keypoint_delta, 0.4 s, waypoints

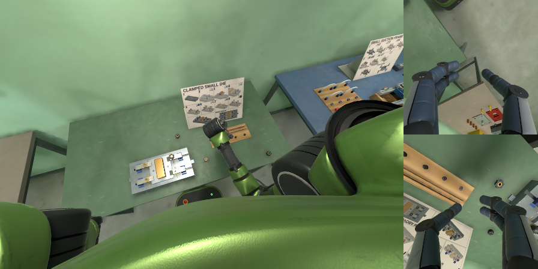R 96 785 354, 0 100 0, -58 0 -82, 32, tips 0 -25 145, 12 24 146, -12 24 146. L -702 607 -192, 0 100 0, -38 0 -93, 40, tips 0 29 145, 12 -28 146, -12 -29 147. Base. Camera 957, 1 90 43, 100 -1 0

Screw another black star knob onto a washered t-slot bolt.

R504498495496501497501501504t500501500i500501500m500500500 L504498494498501497501500505t500501500i500500500m500500500 B499500500
